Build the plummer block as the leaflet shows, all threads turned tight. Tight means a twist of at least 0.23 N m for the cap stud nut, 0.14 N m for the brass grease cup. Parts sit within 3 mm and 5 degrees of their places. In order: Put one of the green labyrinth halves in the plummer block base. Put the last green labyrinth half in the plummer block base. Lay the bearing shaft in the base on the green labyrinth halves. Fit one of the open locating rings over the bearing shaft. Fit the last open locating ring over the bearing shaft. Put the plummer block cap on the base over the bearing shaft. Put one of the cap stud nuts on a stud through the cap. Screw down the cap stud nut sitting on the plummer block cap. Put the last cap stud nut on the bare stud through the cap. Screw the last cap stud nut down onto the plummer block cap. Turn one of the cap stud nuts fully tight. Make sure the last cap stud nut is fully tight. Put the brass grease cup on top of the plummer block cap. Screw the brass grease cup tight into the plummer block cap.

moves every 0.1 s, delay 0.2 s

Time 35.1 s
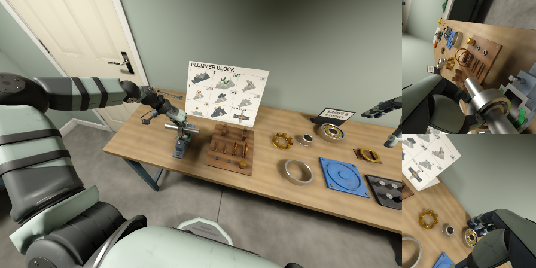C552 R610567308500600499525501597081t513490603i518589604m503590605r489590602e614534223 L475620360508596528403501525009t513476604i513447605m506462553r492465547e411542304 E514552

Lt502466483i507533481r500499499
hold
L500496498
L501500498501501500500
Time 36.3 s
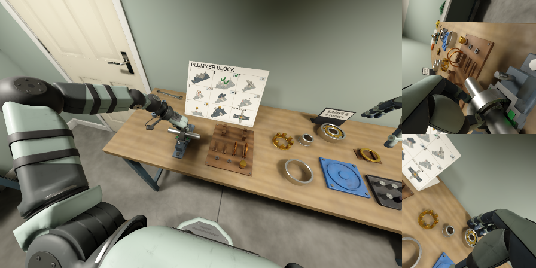C552 R610567308500600499525501597081t513490603i518589604m503590605r489590602e613534223 L477630359509596527404501528009t513476604i513447605m506462553r492464547e413545308 E514552

Lt500501500i500499500
hold
L499499498i500499500
Lt500500499i500499500
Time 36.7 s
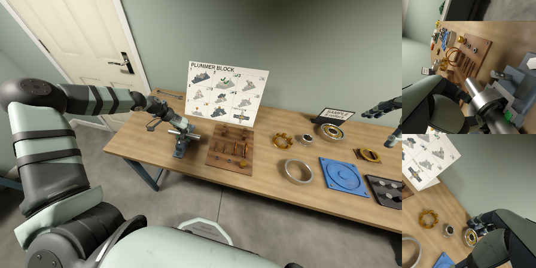C552 R610567308500600499524501597081t513490603i518589604m503590605r489590602e613534223 L477631360509596528404501528012t513478605i513446606m506462553r492464547e413547309 E514552

Lt500502500i500497500
Lt500506500i500493500m500501503r500501502
Lt500508500i500491500m500500505r500501504
Lt500505500i500494500r500500505
Lm499500505r500501505
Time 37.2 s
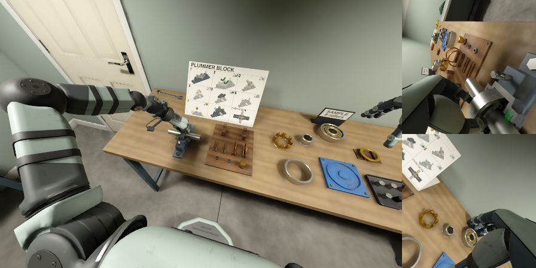C552 R610567308500600499525501597081t513490603i518589604m503590605r489590602e613534224 L477631360509596528404501529018t513482605i513441606m506463554r492464547e413547309 E514552

Lm499501504r500501504
Lm500501504r500501503
Lr500501503
Lm500500502
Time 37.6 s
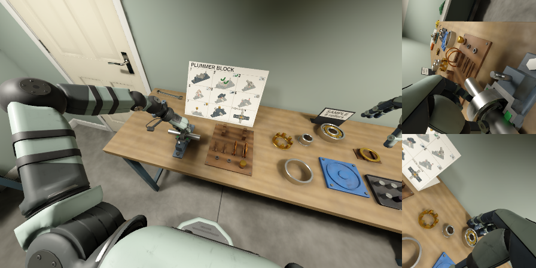C552 R610567308500600499525501597081t513490603i518589604m503590605r489590602e613534224 L477631360509596527404500528023t513486604i513436606m505463560r492466553e413547309 E514552

L500499499
hold
L500497499t500501500i500499500
L499488499t500504500i500495500
L501477499500499500500t500501500i500499500
L508470497499494499500t500504500i500496500
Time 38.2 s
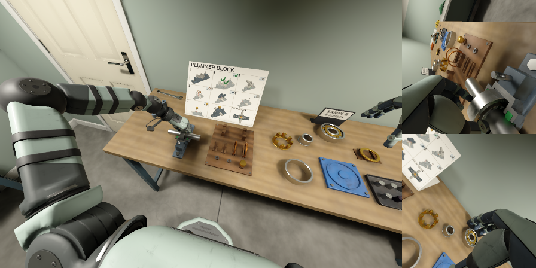C552 R610567308500600499525501597081t513490603i518589604m503590605r489590602e613534224 L477631360509596527404500528024t513486604i513436606m505463562r492466556e413546309 E514552

L518470494497487499500t500506500i500494500
L531482491496478498500t500509500i500491500
L542494489495470497500t500511500i500489500e513497506
L547502487493467497500t500512500i500489500e522498512
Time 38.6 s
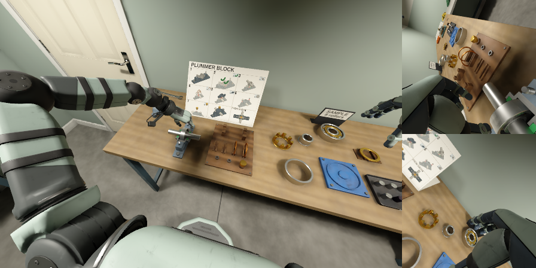C552 R610567308500600499525501597081t513490603i518589604m503590605r489590602e613534224 L482619359506596526401502516032t513491604i513430606m505463563r492466556e413541306 E514552

L548503487493465497500t500512500i500489499
L548503486494465497500
L548503486494465496500
L548503486494465496500
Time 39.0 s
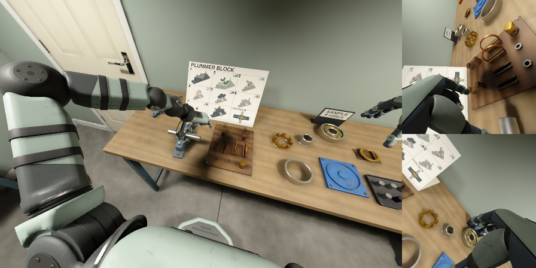C552 R610567309500600499525501597081t513490603i518589604m503590605r489590602e613534224 L499620354500598520404505474051t512503605i513417606m505463563r492466556e422539309 E514552

L548503487494465496500
L547503487493466497500
L546503488493465497500
L542506488494466497500e568512491
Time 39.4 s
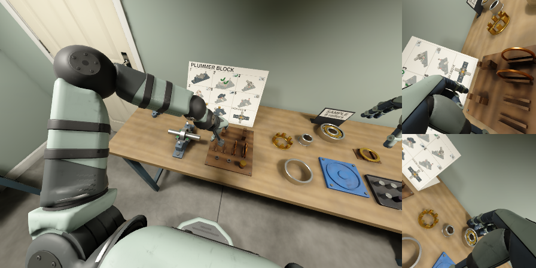C552 R610567308500600499525501597081t513490603i518589604m503590605r489590602e613535224 L522622348497600509433505426056t512507604i513414605m505463563r492466556e447534312 E514552

L536510490495470497500
L522517493497481498500
L509521496
L500515499
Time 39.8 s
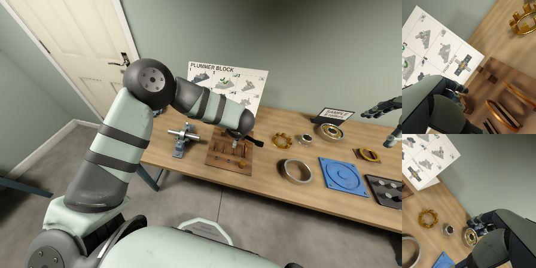C552 R610567309500600499525501597081t513490603i518589604m503590605r489590602e613534224 L539625344500600500472500404056t512507604i513414605m505463563r492466556e475538309 E514552

hold
hold
hold
hold
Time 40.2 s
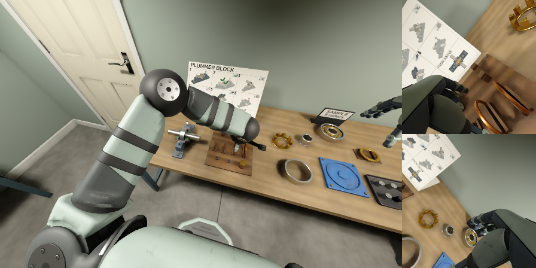C552 R609567309500600499524501597081t513490603i518589604m503590605r489590602e613534224 L540630343500600500474500403056t512507604i513414605m505463563r492466556e481542309 E514552

hold
L498500500
L498500501
L498500500
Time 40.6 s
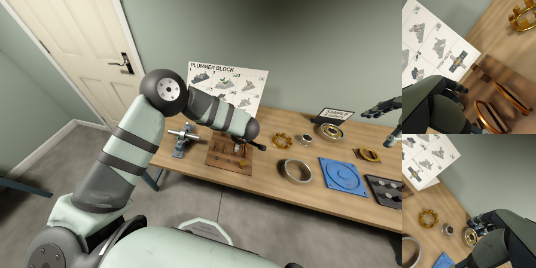C552 R610567309500600499525501597081t513490603i518589604m503590605r489590602e613534224 L540630344500600500474500403056t512507604i513414605m505463563r492466556e480542309 E514552

hold
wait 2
L498504499
L498510499
L498515499
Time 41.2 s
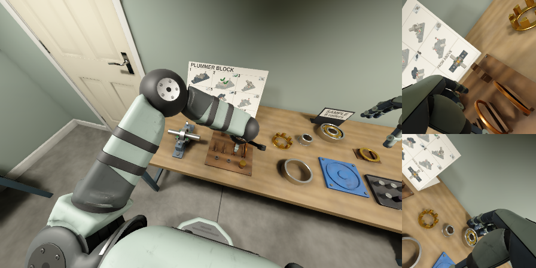C552 R610567309500600499525501597081t513490603i518589604m503590605r489590602e613534224 L540631344500600500474500403056t512507604i513414605m505463563r492466556e480542309 E514552

L498515499500499499500
L498513499
L498509499500500500500
L499504499
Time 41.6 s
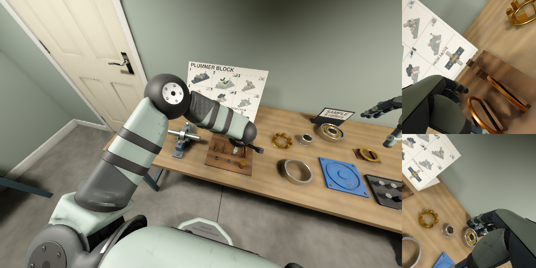C552 R610567309500600499525501597081t513490603i518589604m503590605r489590602e613534224 L540636344500600500475500403056t512507604i513414605m505463563r492466556e482546310 E514552

hold
hold
Lt500497500i500503500
Lt500494500i500506500
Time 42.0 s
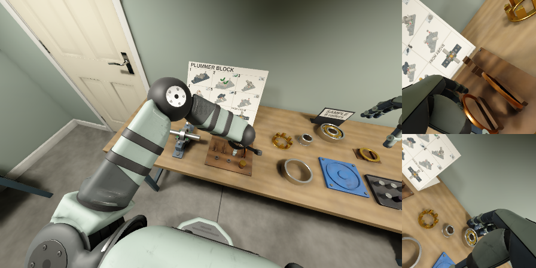C552 R610567308500600499525501597081t513490603i518589604m503590605r489590602e613534224 L540639344500600500475500403056t512507604i513414605m505463563r492466556e482547311 E514552

Li500506500
Lt500495500i500506500
Lt500495500i500506500
Lt500498500i500503500
Lt500493501i500506501m500500499r500500499
Lt500489501i500510501m500500497r500500497
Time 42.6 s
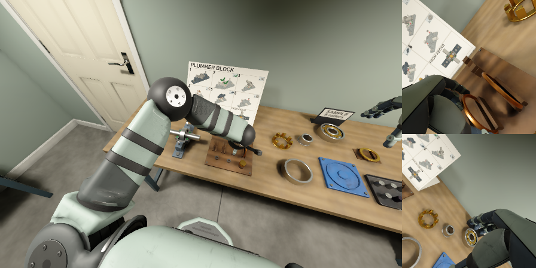C552 R610567309500600499525501597081t513490603i518589604m503590605r489590602e613534224 L540639344500600500475500403047t513502604i513422605m505463563r492466556e482547311 E514552

hold
Li501510501m500500497
Lm500500497r500500498
Lr500500498
Lm500500497r500500498
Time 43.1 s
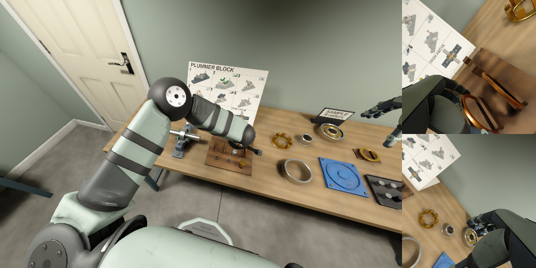C552 R610567309500600499525501597081t513490603i518589604m503590605r489590602e613534224 L540639344500600500475500403045t512500604i512422605m505463560r492466553e482547311 E514552

L499498499
L499489499m500500497r500500498
L498476500
L497460500
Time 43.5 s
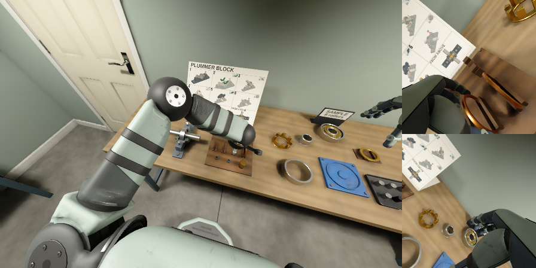C552 R610567309500600499525501597081t513490603i518589604m503590605r489590602e613534224 L540638343500600500475500403045t512500604i513423605m505463556r492466551e482547311 E514552

L493450501t501489501m500499498r500499498
L478457504
L461472509e460482504
L449486513e452490509
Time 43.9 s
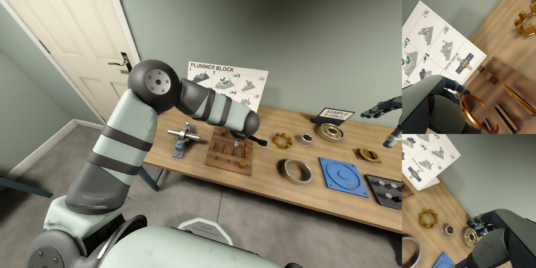C552 R609567308500600499525501597081t513490603i518589604m503590605r489590602e613534224 L538621344500600500475500403045t512500605i513422605m505463554r492466549e478538308 E514552

L445495515t501490500i500510500r500499499
L444499515
L445499514
L445499513
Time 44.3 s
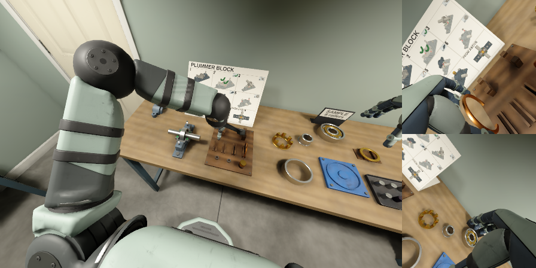C552 R609567309500600499524501597081t513490603i518589604m503590605r489590602e613534224 L520616349500600500475500403045t513500605i513422605m505462553r492465548e459532310 E514552

L445499513
L444499514e447509495
L445500515
L445502515
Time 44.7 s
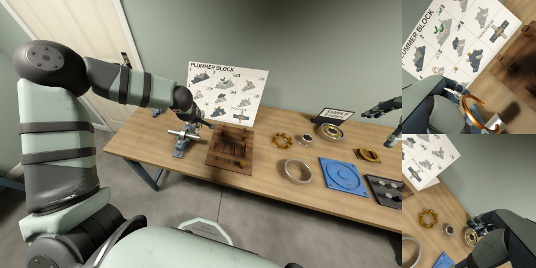C552 R610567308500600499524501597081t513490603i518589604m503590605r489590602e613534224 L494616355500600500475500403045t513500604i513422605m505462553r492464547e437531309 E514552

L449506513
L466514508
L484519503501500500500
L496514501t499490501r500499500
